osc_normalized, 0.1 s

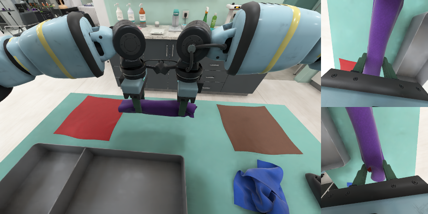R 491 -74 977, 1 0 -100, 99 -10 1, 43. L 505 73 976, 0 -1 -100, -99 11 0, 44. Base. Head 0 46. Camera 210 0 1266, 70 0 -72, 0 -100 0

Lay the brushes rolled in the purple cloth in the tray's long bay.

[0.000, 0.000, 0.000, 0.000, 0.000, 0.000, 0.25, 0.000, 0.000, 0.000, 0.000, 0.000, 0.000, 0.24, -0.010, 0.020, 0.000, 0.000, 0.000]
